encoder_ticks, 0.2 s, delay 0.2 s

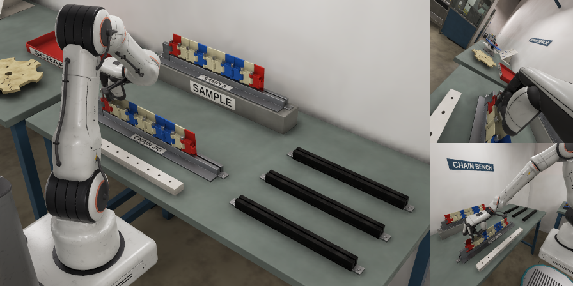R joints -28 20 116 80 46 -138, 512 433 104, 11 34 -94, 20 91 35, 0, tips 30 62 114, 25 65 176, 9 62 106, -14 57 94, -32 55 85. Torso joints 516. Base. Camera -471 -874 1097, 60 53 -60, 65 -76 -2
1734,2271,3364,2960,2568,483,0,30,62,114,25,65,176,9,62,106,-14,57,94,-32,55,85,516,0,0,2048

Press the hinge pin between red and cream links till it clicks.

1730,2255,3358,2931,2561,524,0,31,63,114,24,71,178,9,62,106,-14,57,94,-32,55,86,516,0,0,2048
